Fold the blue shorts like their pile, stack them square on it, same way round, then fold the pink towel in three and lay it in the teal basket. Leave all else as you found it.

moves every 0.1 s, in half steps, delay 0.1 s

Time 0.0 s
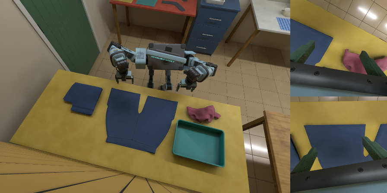C562 R464738410500600500600500500110e438709477 L585741395500600499600500499110e640722436

hold
R500496500 L500496500
R500486503e502486504 L500486503e499488504
R500474503e502470507 L500474503e498474506
R500464503e504458508 L500464503e497464508
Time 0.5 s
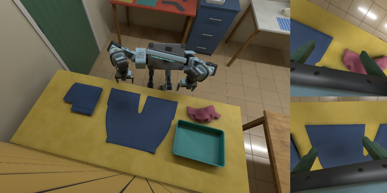C562 R464733410500600500600500500110e439706478 L585736396500600499600500499110e639719437

R500458503e507452508 L499458502e496458509
R500450500e508450506 L499450502498500499500e492454511
R500446500497500500500e511448506 L500446500e490452510
R500454500e508452506 L500454500e493456510
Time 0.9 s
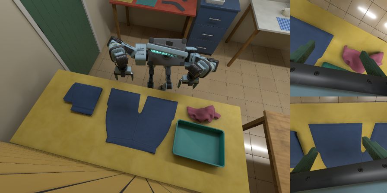C562 R464722411500600499600500500110e441695480 L585725396500600499600500499110e637709439

R500460500500500500500e505456504 L500460500e496460509
R500460500e506456502 L500460500e497460508
R500458500e505456504 L501458498e494458508
R500460500e506456502 L500458500e494458508
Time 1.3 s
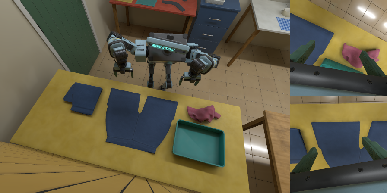C562 R464714411500600500600500500110e442685480 L585717396500600499600500499110e636699441

R500462500e505456504 L500464500e497460508
R498462499e505458504 L501464498e497462508
R500460497e506458502 L501460498e495460506
R501458498e507458500 L498458499e492458507
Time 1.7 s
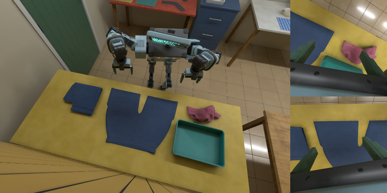C562 R464705411500600500600500500110e443675481 L585708396500600499600500498110e635690442

R500460500e504460501 L498460499e494458508
R500462500e504460501 L500460500e495460506
R500460497e506460499 L501458498e492460507
R501460498e507462498 L500460497e492460507
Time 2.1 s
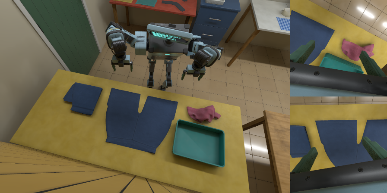C562 R464696410500600500600500500110e444666481 L585699396500600499600500499110e633681444

R500462500e506462499 L498464499e494462505
R498466499e504464498 L500466500e496464505
R500474497e501468498 L501474498502500501500e499466504
R501484498e498476499 L500484497e502476501
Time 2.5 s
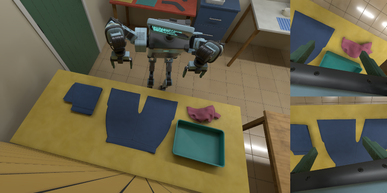C562 R464689410500600500600500500110e445658481 L585691396500600499600500498110e632673445

R501494498503500500500 Le502490501
hold
R500500500500500500500 L500500500
R499498502
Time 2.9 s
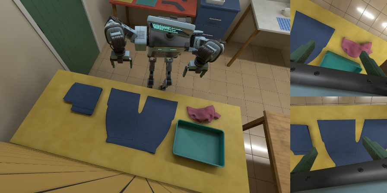C562 R464688410500600501600500500110e445657480 L585691395500600500600500499110e632672445

hold
hold
R497504500500502500500
R493510502497504500500
